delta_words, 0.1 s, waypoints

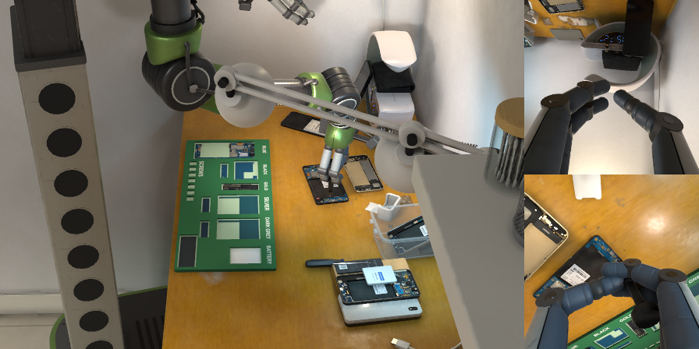R 155 1003 1372, -9 99 -14, -42 -17 -89, 0, tips 0 4 125, 12 -1 128, -12 4 128. L 99 752 1655, 77 64 -8, 8 4 100, 4, tips 0 11 146, 12 -10 147, -12 -10 147. Base. Camera 1054, 0 58 81, 100 0 0

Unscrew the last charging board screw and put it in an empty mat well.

R right 4 down 2 near 2 cw 20t500514487i500486490m500489493 L left 1 open 1t500501501i500500500m500500500 B500500500
